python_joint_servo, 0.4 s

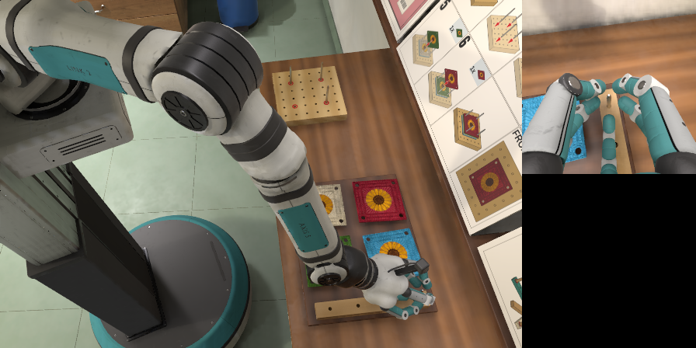R joints 49 75 86 -33 -35 157, 578 -478 884, 70 -34 -62, -71 -31 -63, 37, tips 0 -20 146, 19 -6 147, 12 17 146, -23 31 147, -19 -6 147. Torso joints 888. Camera 242 -611 1755, 14 51 -85, 93 -37 -6
arm.servo_j([0.855, 1.301, 1.509, -0.573, -0.605, 2.741])
arm.gripper.move(0.037)
arm.move_thumb(0.000, -0.020, 0.146)
arm.move_index(0.019, -0.006, 0.147)
arm.move_middle(0.012, 0.017, 0.146)
arm.move_ring(-0.023, 0.031, 0.147)
arm.move_little(-0.019, -0.006, 0.147)
torso.move(0.888)

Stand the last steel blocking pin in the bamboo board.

arm.servo_j([0.855, 1.307, 1.504, -0.572, -0.604, 2.741])
arm.gripper.move(0.031)
arm.move_thumb(0.000, -0.015, 0.147)
arm.move_index(0.015, -0.005, 0.147)
arm.move_middle(0.010, 0.014, 0.146)
arm.move_ring(-0.022, 0.031, 0.147)
arm.move_little(-0.015, -0.005, 0.147)
